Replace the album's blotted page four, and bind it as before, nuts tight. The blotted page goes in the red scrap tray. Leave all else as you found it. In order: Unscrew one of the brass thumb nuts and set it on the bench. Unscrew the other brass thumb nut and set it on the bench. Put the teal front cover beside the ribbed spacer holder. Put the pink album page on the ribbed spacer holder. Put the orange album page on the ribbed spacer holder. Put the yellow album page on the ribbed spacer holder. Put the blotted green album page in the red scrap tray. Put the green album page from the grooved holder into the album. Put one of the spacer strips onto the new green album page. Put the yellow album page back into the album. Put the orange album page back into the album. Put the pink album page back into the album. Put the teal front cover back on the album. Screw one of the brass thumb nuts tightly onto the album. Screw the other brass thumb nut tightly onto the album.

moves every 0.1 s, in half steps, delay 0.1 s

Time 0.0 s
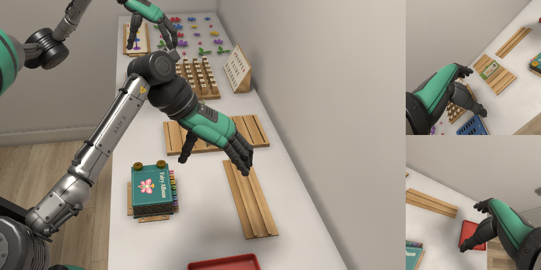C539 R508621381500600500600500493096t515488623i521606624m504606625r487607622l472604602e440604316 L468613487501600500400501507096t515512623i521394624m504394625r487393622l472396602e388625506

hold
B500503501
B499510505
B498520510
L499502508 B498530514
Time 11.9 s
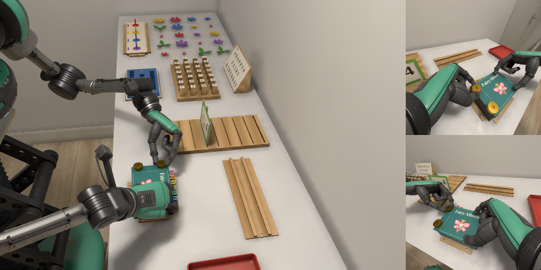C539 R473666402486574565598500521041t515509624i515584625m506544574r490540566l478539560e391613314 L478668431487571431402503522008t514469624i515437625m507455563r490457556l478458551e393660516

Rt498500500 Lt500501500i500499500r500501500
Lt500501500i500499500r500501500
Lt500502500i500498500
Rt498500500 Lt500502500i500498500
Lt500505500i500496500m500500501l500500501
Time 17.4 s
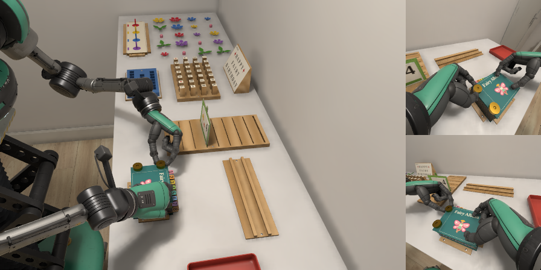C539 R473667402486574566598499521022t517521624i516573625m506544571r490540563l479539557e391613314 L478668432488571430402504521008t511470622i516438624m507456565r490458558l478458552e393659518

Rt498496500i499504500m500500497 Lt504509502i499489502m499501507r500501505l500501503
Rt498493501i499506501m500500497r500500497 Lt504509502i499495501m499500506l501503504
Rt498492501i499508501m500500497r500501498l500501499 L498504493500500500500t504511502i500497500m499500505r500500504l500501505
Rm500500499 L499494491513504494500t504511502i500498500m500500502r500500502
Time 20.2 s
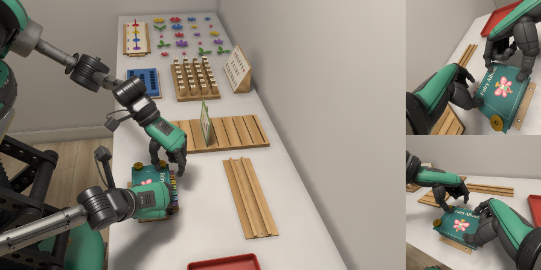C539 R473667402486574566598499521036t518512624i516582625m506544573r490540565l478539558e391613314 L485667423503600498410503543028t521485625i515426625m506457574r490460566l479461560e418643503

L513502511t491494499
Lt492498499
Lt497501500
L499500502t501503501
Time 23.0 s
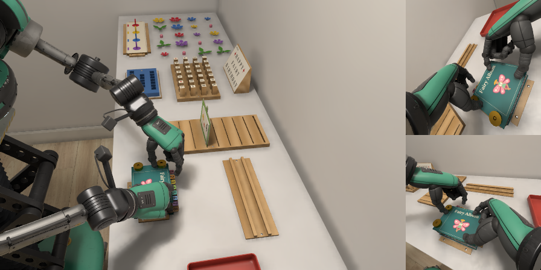C539 R473667402486574566598499521037t517511624i516583625m506544573r490540565l478539558e391613314 L484667423503600499410503543036t517493625i515426625m506457574r490460566l479461560e417644503

L522500529t499487500
L505502540t495488500
L488502540t492491499
L478502532t486496500e488504534
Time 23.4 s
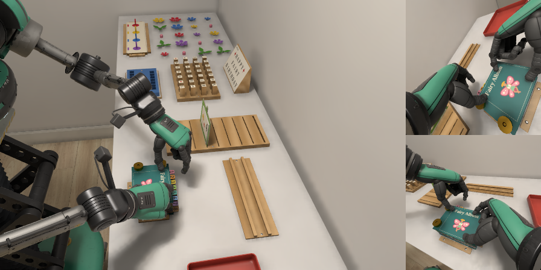C539 R473667401486574566598499521037t518511624i516583625m506544573r490540565l478539558e391613314 L486666427503600498410504543022t533478624i515426625m506457574r490460566l479461560e416644506

L472502518t483503501
L473502503t480509502
L483504488t479513502
L499504478t480513501
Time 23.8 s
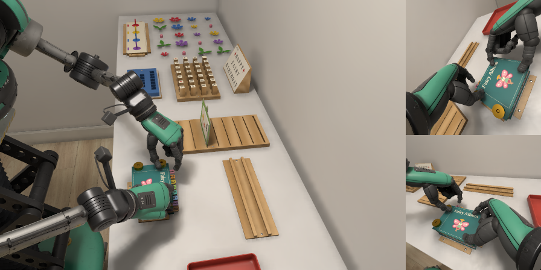C539 R473667401486574566598499521038t518511624i516583625m506544573r490540565l478539558e391613314 L480666427503600498410504542017t524474624i515426625m506457574r490460566l479461560e415645508

L518502479t481507499
L531502485t485504498
L538502501
L539502516t491492498
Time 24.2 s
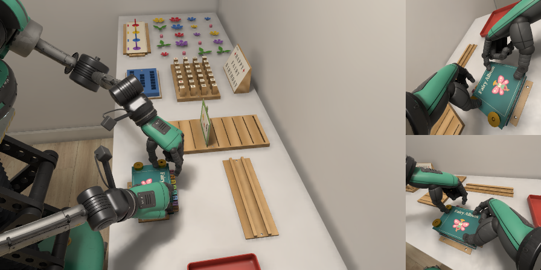C539 R473667402486574566598499521037t517511624i516583625m506544573r490540565l478539558e391613314 L483666422503600498410503543036t511492624i515426625m506457574r490460566l479461560e417644503

L528502535t491486498
L513502547t488481498
L496504547t483481498
L485504537t480479497
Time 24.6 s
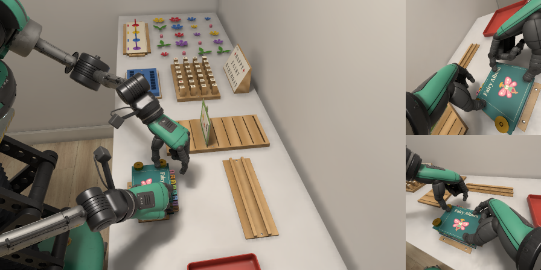C539 R473667401486574566598499521037t518512624i516584625m506544573r490540565l478539558e391613314 L485666425502600497409503542036t523492624i515426625m506457574r490460566l479461560e417644505

L481504523t479483497
L482502502t481481496
L487502476500502500500
L498500463t498493498
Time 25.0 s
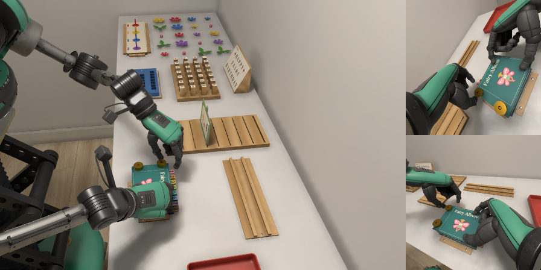C539 R473667402486574566598499521038t517510624i516583625m506544573r490540565l478539558e391613314 L481667429503600498409504542019t502475622i515426625m506457574r490460566l479461560e414646509

L514498467t504495500
L526498475t510494501
L534500489t517492502
L531502502t519495503
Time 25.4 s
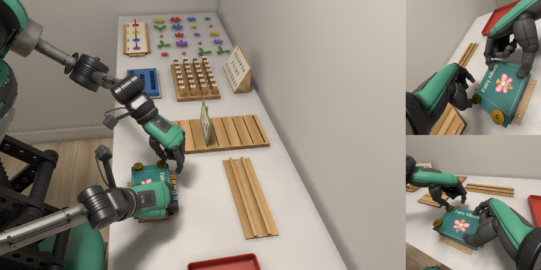C539 R473667402486574565598499521038t517511624i516583625m506544573r490540565l478539558e391613314 L483666425503600499409504542020t492476620i515426625m506457574r490460566l479461560e417644504

L516504521t520500503
L499500534t510507502e493500531
L482500532t505509501
L472500520
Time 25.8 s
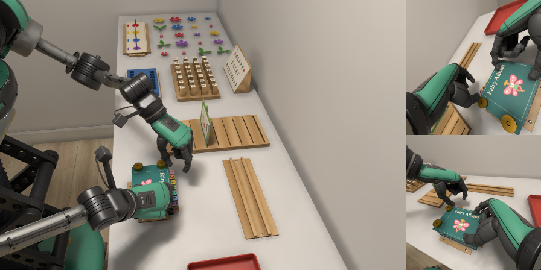C539 R473667402486574566598499521038t518511624i517583625m506544573r490540565l478539558e391613314 L487666429504600498410504543015t515472623i515426625m506457574r490460566l479461560e416644508

L465502503t500512502
L463502485t503514502
L477502469t506512502
L497500461t507506501
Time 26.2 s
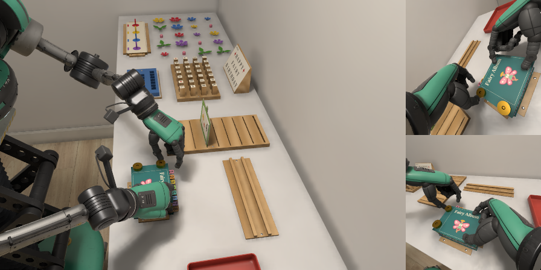C539 R473667402486574566598499521038t517511624i516583625m506544573r490540565l478539558e391613314 L480667429503600498410504543027t512484624i515426625m506457574r490460566l479461560e415645508

L518498468
L528500480t501498500
L535500497t499494499
L535500510t497491499
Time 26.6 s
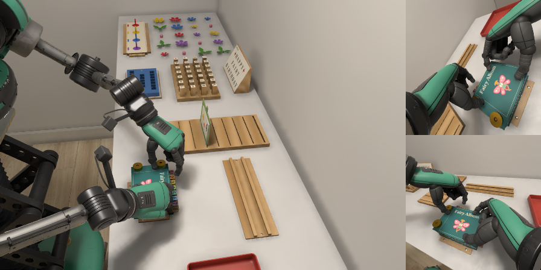C539 R473667402486574566598499521038t518511624i516584625m506544573r490540565l478539558e391613314 L484667423503600498410503543032t519488625i515426625m506457574r490460566l479461560e417644503

L523500512t495492499
Lt491492499
Lt490496499
Lt492499500
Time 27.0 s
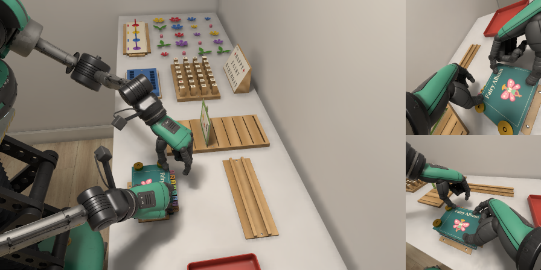C539 R473667402486574566598499521038t518511624i516584625m506544573r490540565l478539558e391613314 L488666424503600498409504542021t517478624i515426625m506457574r490460566l479461560e418643503

L501502504t495501500
L497500516t498502501
L491500531t500503501
L480502531t500505501
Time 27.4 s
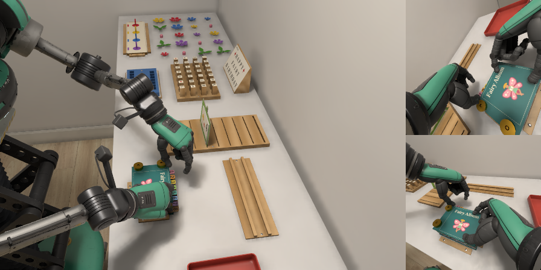C539 R473667402486574566598499521038t518511624i516584625m506544573r490540565l478539558e391613314 L488666427503600498410504542018t512474624i515426625m506457574r490460566l479461560e417643506

L469502521t501508501
L466502501t502509501
L467502484t503509501
L479500469t505507501
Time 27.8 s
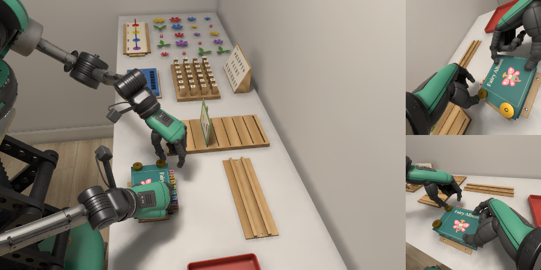C539 R473667402486574566598499521038t517510624i516583625m506544573r490540565l478539558e391613314 L482667430503600498410504542024t510480624i515426625m506457574r490460566l479461560e414646509

L496498463t506503500
L517498470t505500500
L530500481t503497500
L536500496t501495500
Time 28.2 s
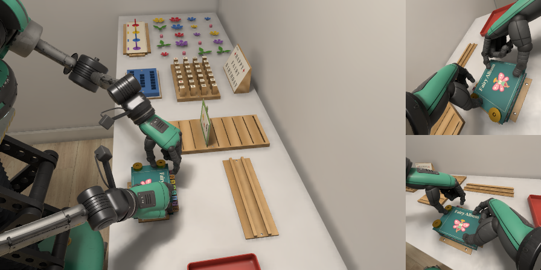C539 R473667402486574566598499521038t518511624i516584625m506544573r490540565l478539558e391613314 L482667424503600499410503543032t517488625i515426625m506457574r490460566l479461560e416645503

L535500510t499492499e512486502
L522500529t496491499
L506502542t493491499
L490502541t491495500
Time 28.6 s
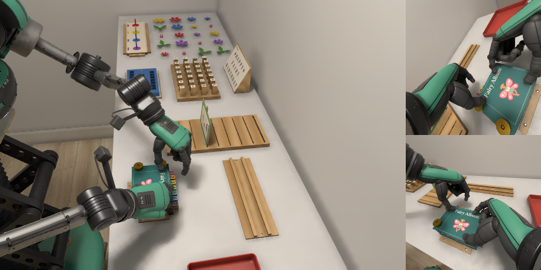C539 R473667401486574566598499521038t518511624i516584625m506544573r490540565l478539558e391613314 L487666425503600498409504542023t528479624i515426625m506457574r490460566l479461560e417643506

L474502531t488504501
L462504510t486511502
L461504497t485520503
L462502499502502505500t487529505
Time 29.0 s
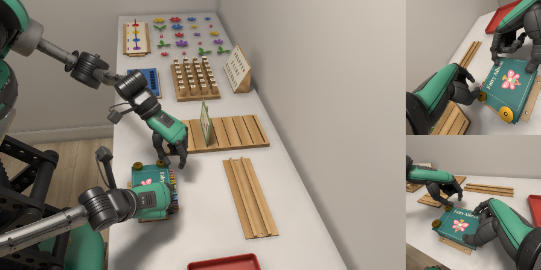C539 R474667402486574566598499521039t518509624i517582625m506544573r490540565l478539558e391613314 L483666429504600498409505542000t518457618i515426625m506457574r490460566l479461560e415645509

L466500507506502508500t495521507i500502500
L473498512t500517508i500508500
Lt501519509i500512500
L481496506i500504500
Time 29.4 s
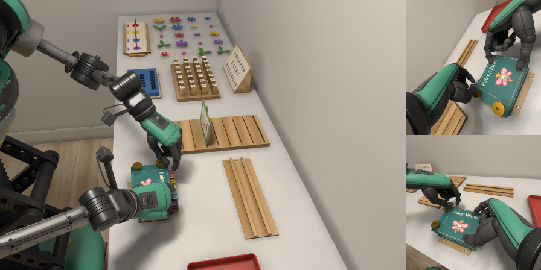C539 R474667402486574566598499521038t518509624i517580625m506544573r490540565l478539558e391613314 L480667429501600500409501542000t516446615i515430625m506457574r490460566l479461560e415645509

Lt498517508i500504499m500500499r500500499l500500499
Lt498512505i501508497m500500497r500500497l500500497
Lt499506503i502513496l501500497
Lm500500497r500500497
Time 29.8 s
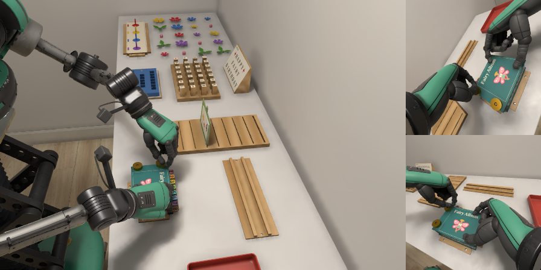C539 R473667402486574566598499521037t517511624i516583625m506544573r490540565l478539558e391613314 L478665429501600500409501542000t518449618i516438624m506457572r490460564l479461558e414645509

L499510504501498503500t498505503i501504499m500500497r500500497l501499497
L497508503501482503500t497508504i499500500m500500497
L497508503501462503500m500500497r500499498
L497506501501454503500i500501500l500499499
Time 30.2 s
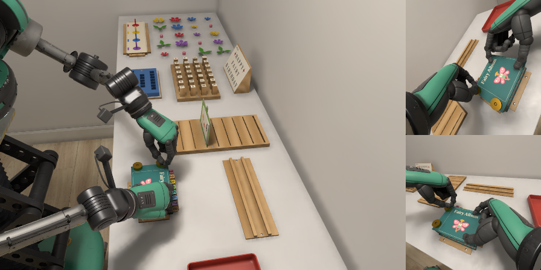C539 R473667402486574566598499521037t517511624i516583625m506544573r490540565l478539558e391613314 L478665429501600499406501534000t518450619i516439624m506457569r490460561l479460555e415646507

L499504502501456503500
L499504504502472501500t498510504r500499500
L499502504t498509503i500502499
Lt498507502i500503499r500499499
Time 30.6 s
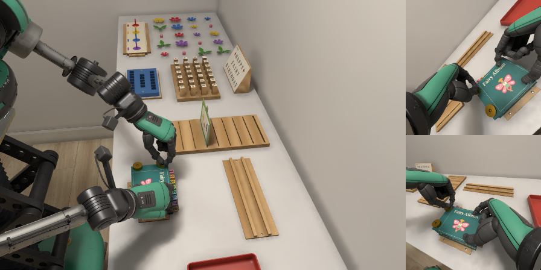C539 R473667402486574566598499521037t517511624i516583625m506544573r490540565l478539558e391613314 L478665429501600499400501510000t518452620i516439624m506457567r490459560l479459554e415647502

Lt498504501i500504499m500499498l500500499
Lt498502501i500504499r500499498
Lt499501501i501505499m500499498l500500498
Lt499501500r500500498
Lt498507502i500499500m500500501r500500501l500500501
Lt498518503i499490501m500499504r500502503l501501504
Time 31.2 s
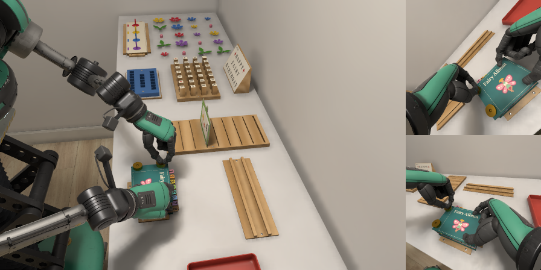C539 R473667402486574566598499521037t517511624i516583625m506544573r490540565l478539558e391613314 L478665429501600500400501509000t517455620i517442624m506455565r490458558l479459552e415647502

Lt498525504i499484502m500501507r500502507l500501503
L498504499t498526504i499486502m500501504l500501505
Lt498524503m500500502r500500504l500501504
Lt499509501m500500503
